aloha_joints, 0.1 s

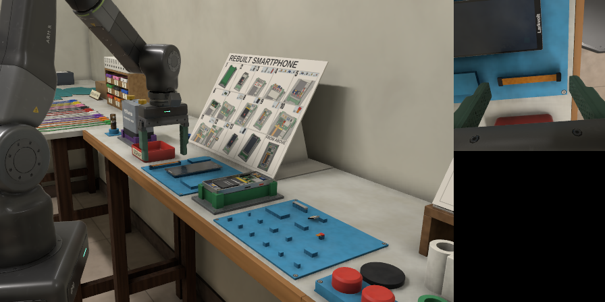R joints -55 26 103 0 51 122, 339 282 38, 0 0 -100, -92 -39 0, 92. Torso joints 345. Camera 340 -779 333, 14 95 -27, 99 -14 0
[-0.955, 0.459, 1.802, 0.002, 0.882, 2.123, 0.84, 0.345]

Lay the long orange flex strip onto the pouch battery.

[-0.951, 0.487, 1.817, 0.002, 0.841, 2.119, 0.84, 0.345]
